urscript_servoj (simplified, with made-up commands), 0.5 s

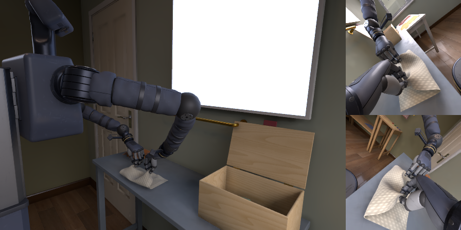R joints 78 41 -123 90 -28 22 85, 458 -110 53, 1 18 -98, 6 98 18, 1, tips 16 43 122, 20 58 125, 4 59 125, -13 54 122, -28 57 109. L joints 62 32 -97 83 115 -35 -69, 466 18 53, -1 -18 -98, 6 98 -18, 0, tips 16 -44 122, 21 -57 125, 4 -52 123, -13 -51 122, -28 -53 109. Torso joints 798. Camera -224 -815 506, 77 62 -15, 63 -77 1
right: servoj([1.3548, 0.7212, -2.1516, 1.5763, -0.4859, 0.3918, 1.4817])
right: rq_move(253)
right: set_thumb([0.016, 0.043, 0.122])
right: set_index([0.020, 0.058, 0.125])
right: set_middle([0.004, 0.059, 0.125])
right: set_ring([-0.013, 0.054, 0.122])
right: set_little([-0.028, 0.057, 0.109])
left: servoj([1.0754, 0.5567, -1.6961, 1.4558, 2.0100, -0.6078, -1.1964])
left: rq_move(255)
left: set_thumb([0.016, -0.044, 0.122])
left: set_index([0.021, -0.057, 0.125])
left: set_middle([0.004, -0.052, 0.123])
left: set_ring([-0.013, -0.051, 0.122])
left: set_little([-0.028, -0.053, 0.109])
set_torso([0.798])

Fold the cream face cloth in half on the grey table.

right: servoj([1.3203, 0.6623, -2.1258, 1.4513, -0.4710, 0.4401, 1.4680])
right: rq_move(255)
right: set_thumb([0.017, 0.055, 0.117])
right: set_index([0.020, 0.049, 0.121])
right: set_middle([0.005, 0.054, 0.123])
right: set_ring([-0.013, 0.055, 0.122])
right: set_little([-0.027, 0.057, 0.109])
left: servoj([1.0564, 0.4849, -1.6626, 1.3116, 2.0319, -0.6718, -1.2565])
left: rq_move(254)
left: set_thumb([0.017, -0.056, 0.117])
left: set_index([0.020, -0.046, 0.122])
left: set_ring([-0.013, -0.052, 0.122])
